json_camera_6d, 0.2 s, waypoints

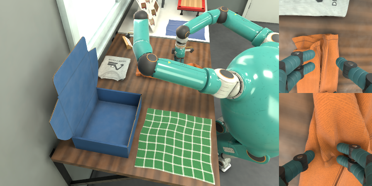R 231 -163 1275, -1 70 72, 14 71 -69, 36, tips 0 -27 146, 12 27 147, -12 26 147. L 11 -235 1197, 2 56 83, 19 -82 54, 34, tips 0 26 146, 12 -25 147, -12 -25 147. Base. Camera 825, 1 -69 -72
{"right": {"position": [0.231, -0.163, 1.275], "rotation": [0.991, -0.094, 0.099, 0.137, 0.711, -0.690], "gripper": 0.036, "thumb": [0.000, -0.027, 0.146], "index": [0.012, 0.027, 0.147], "middle": [-0.012, 0.026, 0.147]}, "left": {"position": [0.011, -0.235, 1.197], "rotation": [-0.981, -0.149, 0.121, 0.191, -0.817, 0.544], "gripper": 0.034, "thumb": [0.000, 0.026, 0.146], "index": [0.012, -0.025, 0.147], "middle": [-0.012, -0.025, 0.147]}, "base": [0.000, 0.000, 0.000]}

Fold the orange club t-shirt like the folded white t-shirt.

{"right": {"position": [0.231, -0.163, 1.276], "rotation": [0.991, -0.094, 0.099, 0.136, 0.711, -0.689], "gripper": 0.000, "thumb": [0.000, -0.001, 0.135], "index": [0.012, 0.006, 0.140], "middle": [-0.012, 0.005, 0.140]}, "left": {"position": [0.011, -0.235, 1.197], "rotation": [-0.981, -0.149, 0.121, 0.191, -0.817, 0.544], "gripper": 0.035, "thumb": [0.000, 0.027, 0.146], "index": [0.012, -0.025, 0.147], "middle": [-0.012, -0.025, 0.146]}, "base": [0.000, 0.000, 0.000]}
